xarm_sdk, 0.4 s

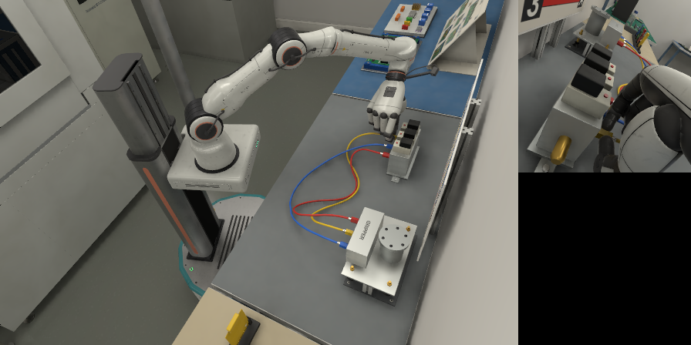R 679 111 51, 5 -26 -97, -37 -90 22, 0, tips 20 52 154, 26 80 157, 9 64 89, -14 61 80, -31 59 72. Base. Camera 544 -840 977, -25 62 -74, 97 19 -16
arm.set_servo_cartesian([679.4, 110.7, 51.5, 167.2, -8.1, -20.3])
arm.set_gripper_position(0)
arm.move_thumb(20.0, 52.4, 154.0)
arm.move_index(25.7, 80.3, 157.4)
arm.move_middle(9.5, 64.2, 88.8)
arm.move_ring(-14.4, 60.9, 79.7)
arm.move_little(-31.3, 59.3, 72.3)
base.move(0.0, 0.0, 0.0)

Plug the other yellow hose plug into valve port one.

arm.set_servo_cartesian([683.4, 109.1, 50.4, 167.1, -7.7, -20.7])
arm.set_gripper_position(3)
arm.move_thumb(28.4, 75.8, 140.6)
arm.move_index(31.2, 55.9, 141.0)
arm.move_middle(9.4, 64.2, 88.7)
arm.move_ring(-14.7, 61.1, 79.0)
arm.move_little(-30.7, 58.6, 73.2)
